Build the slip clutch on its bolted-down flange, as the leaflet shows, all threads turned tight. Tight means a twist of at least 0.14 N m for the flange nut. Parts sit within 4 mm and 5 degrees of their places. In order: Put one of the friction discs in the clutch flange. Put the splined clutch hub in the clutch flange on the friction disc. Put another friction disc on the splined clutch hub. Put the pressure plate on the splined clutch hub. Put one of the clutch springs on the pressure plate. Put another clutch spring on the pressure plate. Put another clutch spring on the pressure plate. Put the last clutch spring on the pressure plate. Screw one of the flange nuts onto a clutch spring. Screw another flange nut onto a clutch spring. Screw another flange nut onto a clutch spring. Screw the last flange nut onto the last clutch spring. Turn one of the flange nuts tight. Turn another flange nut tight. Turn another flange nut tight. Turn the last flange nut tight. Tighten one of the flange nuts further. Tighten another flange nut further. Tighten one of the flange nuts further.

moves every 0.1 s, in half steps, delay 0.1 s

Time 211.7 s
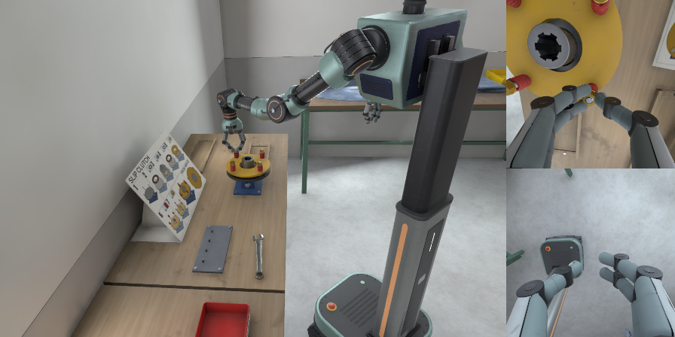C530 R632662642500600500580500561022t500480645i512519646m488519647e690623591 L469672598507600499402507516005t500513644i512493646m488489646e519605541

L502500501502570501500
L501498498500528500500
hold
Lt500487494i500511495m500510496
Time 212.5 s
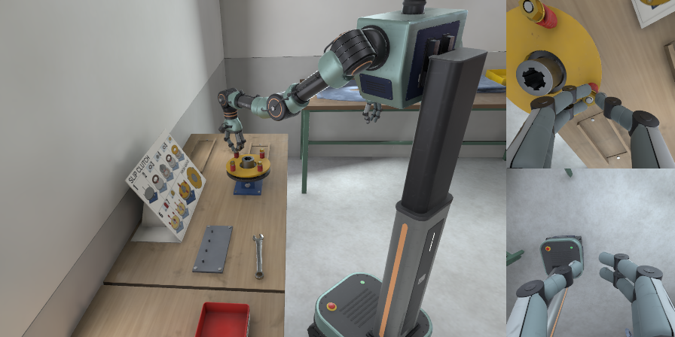C530 R631662642500600500580500561022t500480645i512519646m488519647e690623591 L469672599505600496422506562006t500514644i512492646m488489646e520604542

L501498498500490500500t500507501i500488501m500492501
L502500496500474500500t500507501i500489501m500493501
L500498496500452500500t500503500i500495500
L500498496500422500500i500499500m500499500
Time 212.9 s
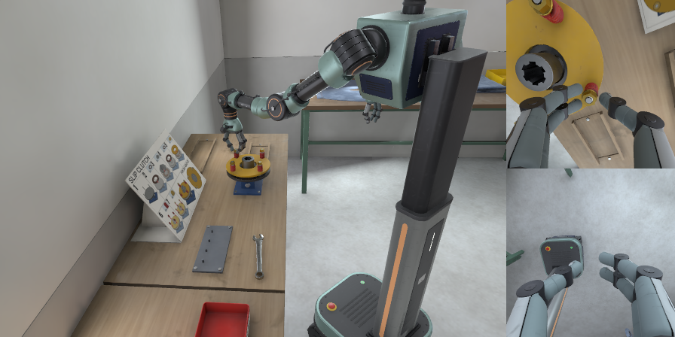C530 R631662642500600500580500561022t500480645i512519646m488519647e690623591 L469672599506600496414507550023t500521645i512480647m488481647e520604542

L501498494499402502500t500499500
L503498495499390502500i500501500m500501500
L503498495499388502500
L503498495499386502500
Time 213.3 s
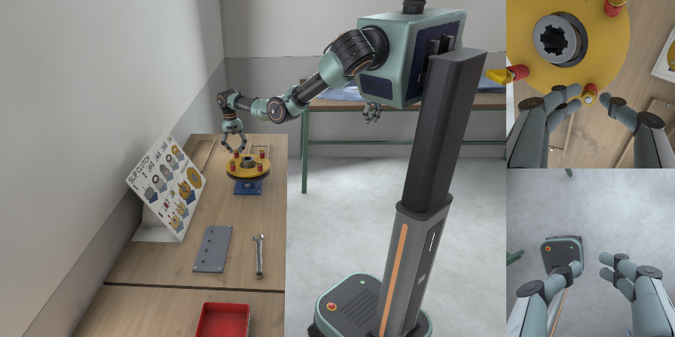C530 R631662642500600500580500561022t500480645i512519646m488519647e690623591 L469672598506600501402506480023t500520645i512480647m488480647e520606540

L504498493500386500500
L503496495502388501500
L505498496499388502500
L504498497499386502500
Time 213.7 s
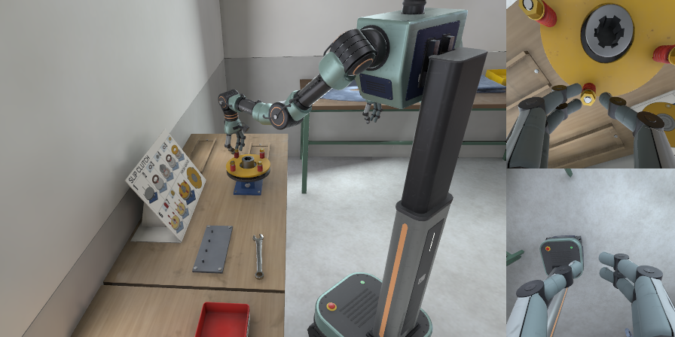C530 R631662642500600500580500561022t500480645i512519646m488519647e690623591 L470672598503600505448506415022t500520645i512480647m488481647e521610536

L505498498500386500500
L504498500500388500500
L505500498499388502500
L504498500499386502500
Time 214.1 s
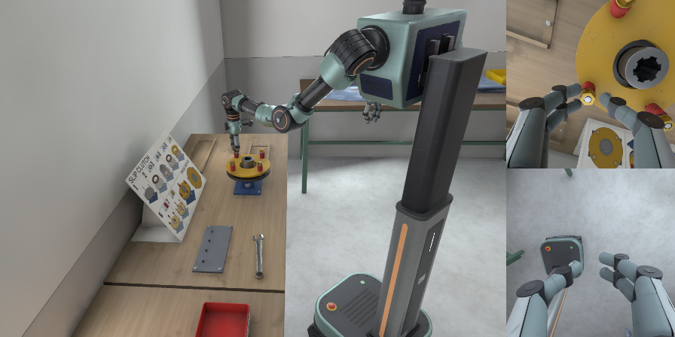C530 R631662642500600500580500561022t500480645i512519646m488519647e690623591 L470672598499600505528505404022t500520645i512480647m488481647e524612534

L504498500500388500500
L502496501499386502500
L502498501499386502500
L502498501501388503500
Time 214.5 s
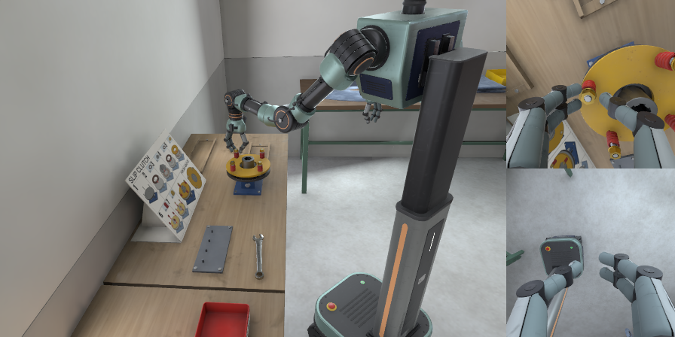C530 R631662642500600500580500561022t500480645i512519646m488519647e690623591 L471672598495600502590505456022t500520645i512480647m488481647e525613536

L502498501499386502500
L502498501500388500500
L499498502500388500500
L497498501499384502500
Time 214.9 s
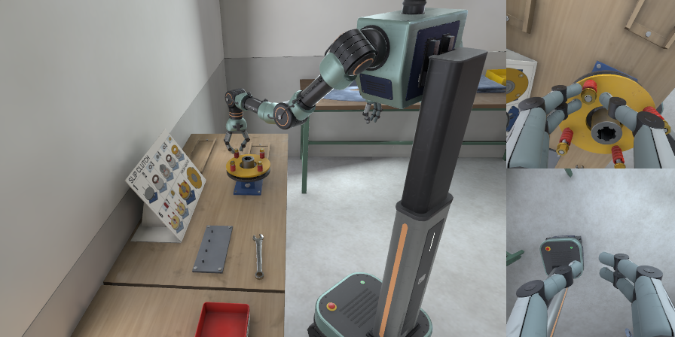C530 R631662642500600500580500561022t500480645i512519646m488519647e690623591 L471672599495600497593506536022t500520645i512480647m488481647e525611539

L498498499499386502500
L498498499501388503500
L498496499501396503500
L499496497500434500500
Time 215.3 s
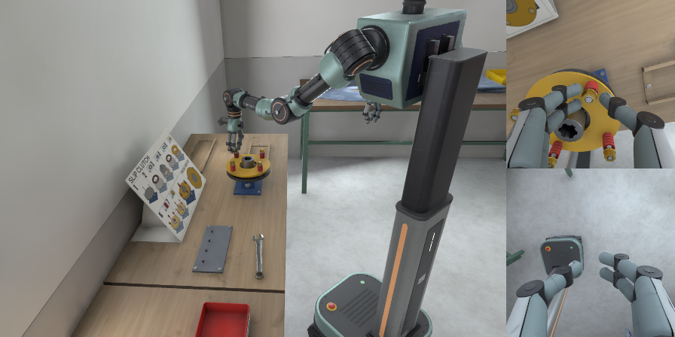C530 R631662642500600500580500561022t500480645i512519646m488519647e690623591 L470672599498600494535506593022t500520645i512480647m488481647e523607542

L500498496500476500500
hold
hold
L501498498500500500500t500496500i500504500m500504500
L501498498500498500500t500495500i500505500m500505500
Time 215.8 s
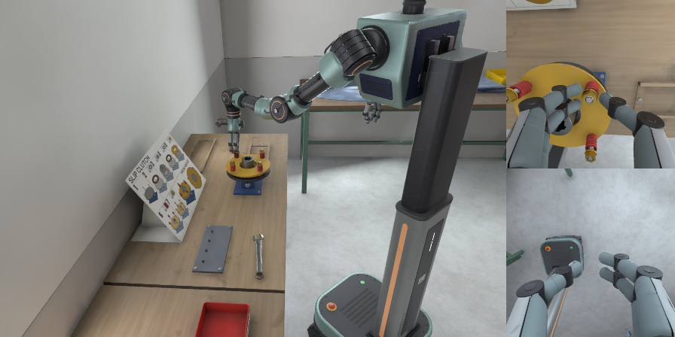C530 R631662642500600500580500561022t500480645i512519646m488519647e690623591 L470672599499600494516506598022t500520645i512480647m488481647e522606542

Li500505500m500505500
Lt500495500i500505500m500505500
L502498496500504500500t500501500i500505500m500505500
L502498496500510500500t500501500i500505500m500501500
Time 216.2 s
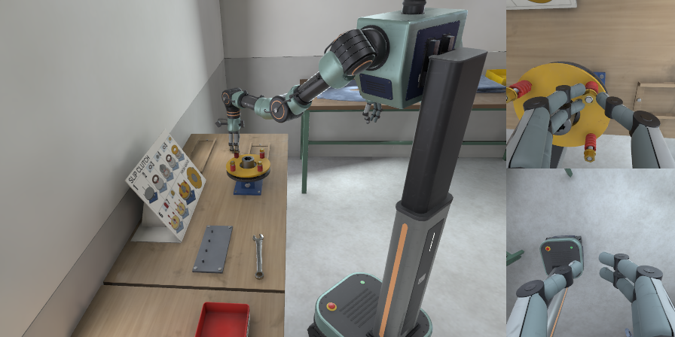C530 R631662642500600500580500561022t500480645i512519646m488519647e690623591 L470672599499600494516506599013t500516646i512486647m488485647e522606542

L502500496500516500500i500506500
L502500496500522500500t500495499i500503499m500504499
L504498497501540498500t500492498i500503498m500506498
L504500497501562498500t500492497i500503498
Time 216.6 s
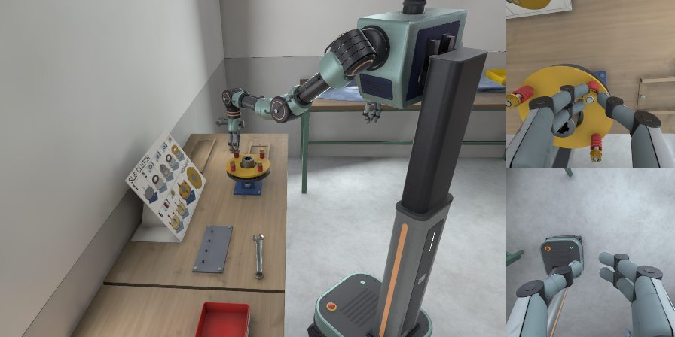C530 R631662642500600500580500561022t500480645i512519646m488519647e690623591 L470672599498600494526506596011t500517646i512489647m488487647e523606542

L504500497500586500500t500493498i500505498m500507498
L505500496500602500500t500493497i500506498m500508497
L503500495501612498500t500492497i500507497m500509497
L504500493501616498500
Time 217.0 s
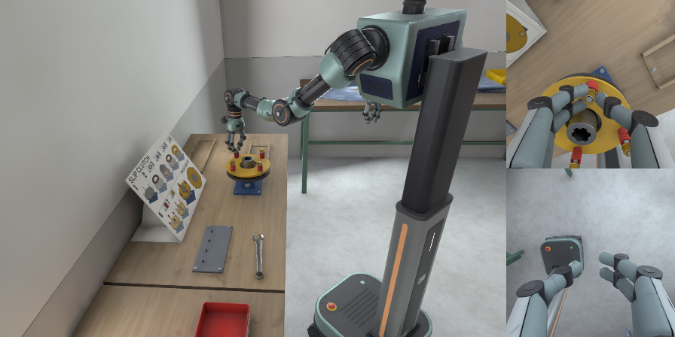C530 R631662642500600500580500561022t500480645i512519646m488519647e690623591 L470672599495600496575506566008t500514645i512489647m488488647e524609540

L504500493501614498500t500491496i500508497m500509496
L501500494501614498500t500490496m500509496
L501500494500616500500t500489496i500508497m500510496
L501500494500616500500t500488495i500509497
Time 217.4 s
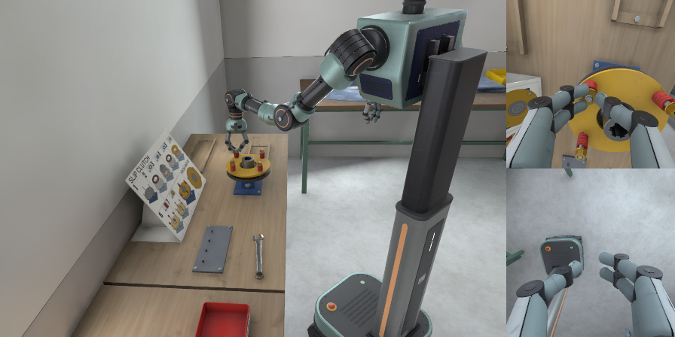C530 R631662642500600500580500561022t500480645i512519646m488519647e690623591 L471672599494600501599506488007t500514645i512490646m488489646e526612537

L501500494499616497500
L499500493499614497500t500487495i500511496m500511496
L498500495500614500500t500486494i500512495m500511495
L498500495500616500500
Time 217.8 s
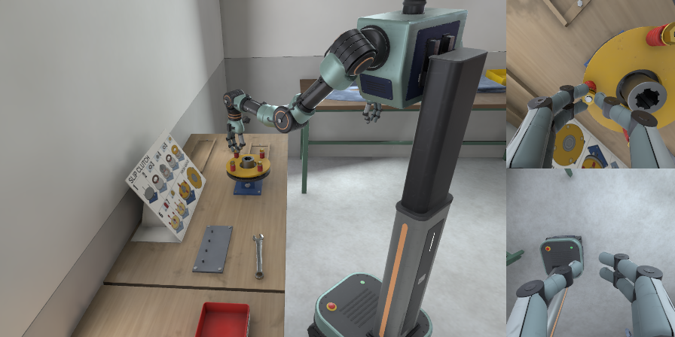C530 R631662642500600500580500561022t500480645i512519646m488519647e690623591 L470672598497600505557506418006t500513645i512490646m488490646e525613535

L498500495498614499500t500485493i500513495m500513495
L497500496499614497500t500484492i500514494m500514494
L497500496501616498500
L497500496500614500500
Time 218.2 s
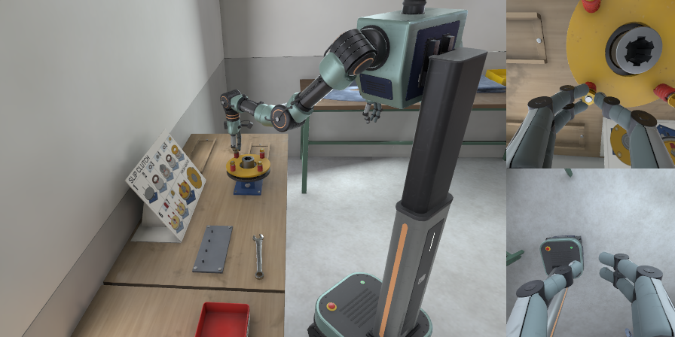C530 R631662642500600500580500561022t500480645i512519646m488519647e690623591 L470672598502600506476506403005t500512645i512490646m488490646e522611535

L499500497500616500500
L498500499500614500500
L498500499500614500500
L501500498500612500500
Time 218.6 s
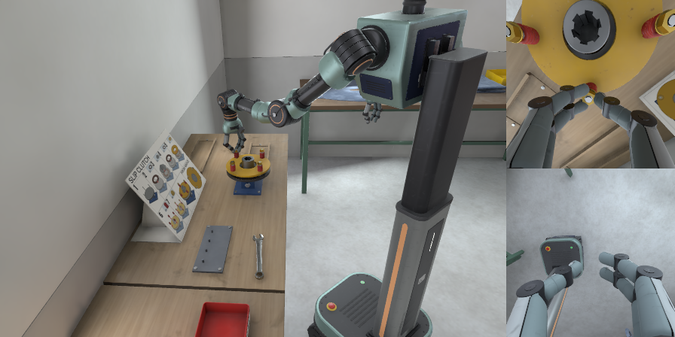C530 R631662642500600500580500561022t500480645i512519646m488519647e690623591 L469672598506600503412507454005t500512645i512490646m488490646e520607538

L501500498500616500500
L501500498500616500500
L503500499500610500500
L501500498500572500500
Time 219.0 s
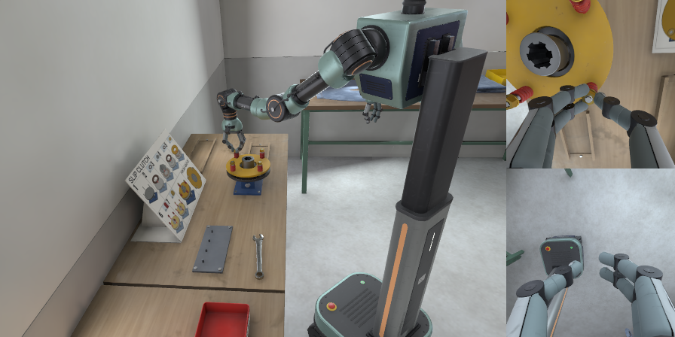C530 R631662642500600500580500561022t500480645i512519646m488519647e690623591 L469672599506600498407507535005t500512645i512490646m488490646e519604541

hold
hold
hold
Lt500492496i500507497m500507497
L500500496499496502500t500501500i500501500m500501500
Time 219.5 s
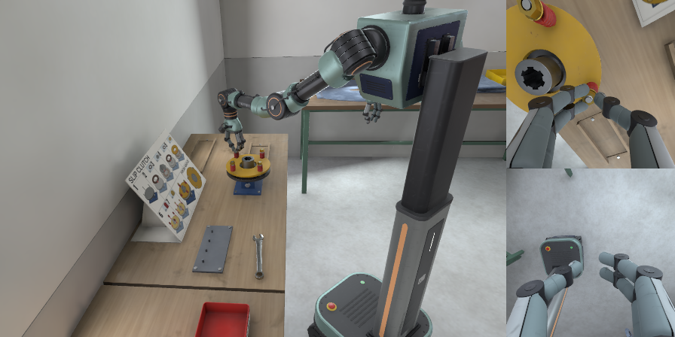C530 R632662642500600500580500561022t500480645i512519646m488519647e690623591 L469672599506600496422507563005t500512645i512490646m488490646e519603542

L500500496499494502500t500501500i500498500m500498500
L500500496502490501500t500502500i500497500m500497500
L500500496502472501500t500503500i500495500m500496500
L498500495500450500500t500506500i500492500m500492500
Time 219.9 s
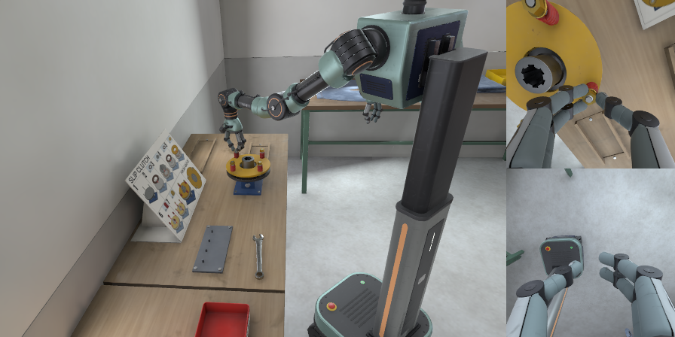C530 R632662642500600500580500561022t500480645i512519646m488519647e690623591 L470672599505600496419506558010t500515645i512488646m488488646e520604542

L498498495500420500500t500507500i500492500m500492500
L500496496499398502500i500495500m500493500
L503496495499388502500t500501500m500497500
L503498495499384502500m500500501
